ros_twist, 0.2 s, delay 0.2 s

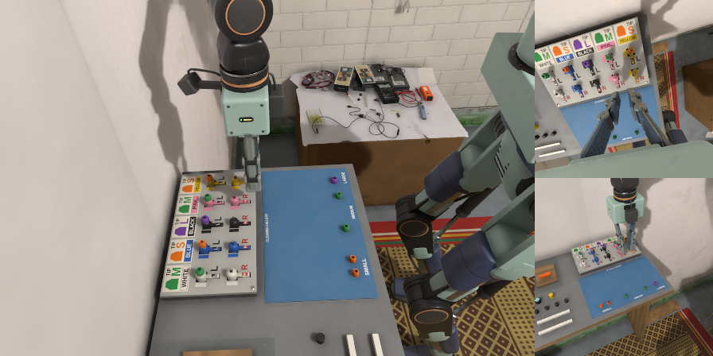R 513 177 69, 1 -1 -100, 15 -99 1, 19. Base. Camera 416 611 514, 11 -69 -72, -99 -13 -4

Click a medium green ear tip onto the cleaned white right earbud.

twist: {linear: {x: -0.237, y: 0.072, z: -0.016}, angular: {x: 0.00, y: 0.00, z: 0.00}}
gripper: {position: 0.019}
cmd_vel: {linear: {x: 0.000, y: 0.000}, angular: {z: 0.00}}
